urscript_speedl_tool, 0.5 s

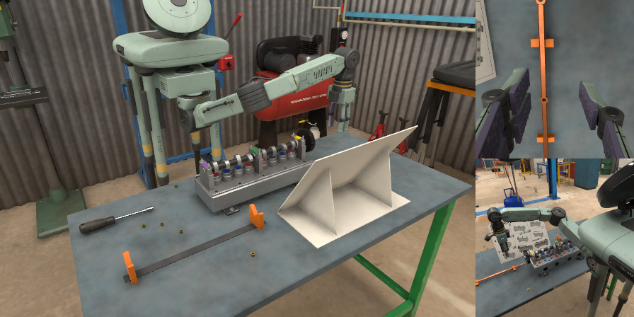R 364 462 1129, -1 100 0, -50 -1 87, 47. Base. Camera 652, -1 47 88, 100 3 0

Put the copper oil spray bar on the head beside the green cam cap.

speedl(in_tool([-0.110, -0.037, 0.192, -0.01, 0.01, -0.02]), a=5)
rq_move(190)
set_base([0.000, 0.000, 0.000])
